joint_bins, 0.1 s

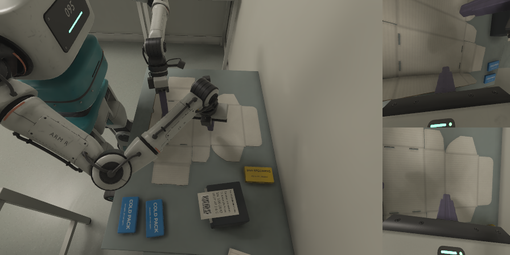R joints 52 24 -55 86 55 -87 -34, 541 -99 58, 16 20 -97, 98 -18 12, 0. L joints 68 27 -94 114 -119 60 -75, 359 -50 62, 9 -44 -89, 23 -86 45, 0. Torso joints 405. Base. Camera 474 -518 703, -1 54 -84, 100 3 0

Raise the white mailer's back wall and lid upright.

135 123 124 113 117 131 129 1 125 127 125 124 124 124 120 0 128 128 128 128
